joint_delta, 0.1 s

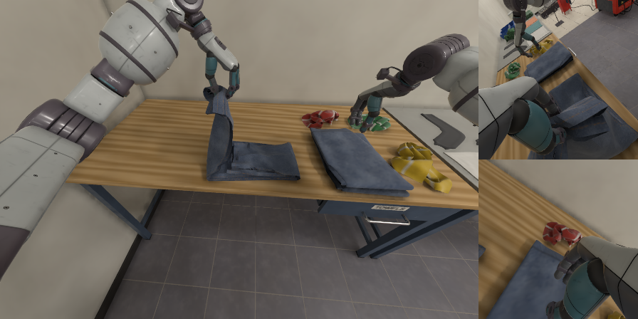R joints 115 62 -75 93 73 -75 32, 809 -409 986, -16 1 -99, 99 -2 -16, 45, tips 21 25 153, 29 91 155, 6 91 154. L joints 109 31 -49 82 93 -102 -40, 788 123 1091, -1 17 -99, 0 99 17, 4, tips 23 -51 151, 30 -77 154, 6 -75 154. Torso joints 373. Base. Head 5 45. Camera 236 7 1325, 70 6 -71, 9 -100 0

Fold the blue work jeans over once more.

R502503500494494490520501t500500500i500500500m500500500 L514477469499482502520496t501480491i499517494m500509496 B500500500
